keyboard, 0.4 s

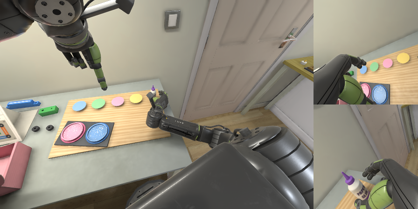R -8 523 504, -43 42 80, 88 0 48, 54, tips 15 12 124, 23 81 125, 6 81 125, -10 40 66, -22 39 60. L -168 213 291, 0 100 0, 50 0 -87, 96, tips 15 12 123, 24 -105 124, 6 -106 125, -10 -40 66, -21 -39 60. Base. Camera 590, 0 77 64, 100 0 0

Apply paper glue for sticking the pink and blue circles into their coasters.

R> a9 f9 w17
